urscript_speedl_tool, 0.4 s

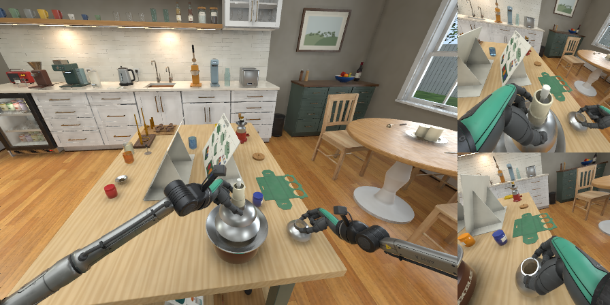R 281 561 453, -68 70 23, 32 1 95, 23, tips 15 20 124, 15 72 125, 6 44 68, -10 40 60, -21 40 54. L 30 417 421, 70 71 8, 13 -2 -99, 47, tips 15 -4 124, 15 -89 125, 6 -44 74, -10 -40 64, -22 -39 59. Base. Camera 618, 1 50 87, 100 -1 0

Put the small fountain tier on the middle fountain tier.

speedl(in_tool([0.188, -0.005, -0.106, 0.08, 0.01, -0.07]), a=5) # right
rq_move(234) # right
set_thumb([0.000, 0.000, 0.000]) # right
set_index([0.000, 0.000, 0.000]) # right
set_middle([0.000, 0.000, -0.008]) # right
set_ring([0.000, 0.002, -0.007]) # right
set_little([-0.001, 0.004, -0.008]) # right
speedl(in_tool([-0.001, 0.001, -0.009, 0.00, 0.00, 0.00]), a=5) # left
rq_move(129) # left
set_thumb([0.000, 0.000, 0.000]) # left
set_index([0.000, 0.000, 0.000]) # left
set_middle([0.000, 0.000, 0.000]) # left
set_ring([0.000, 0.000, 0.004]) # left
set_little([0.000, 0.000, 0.000]) # left
set_base([0.000, 0.000, 0.000])
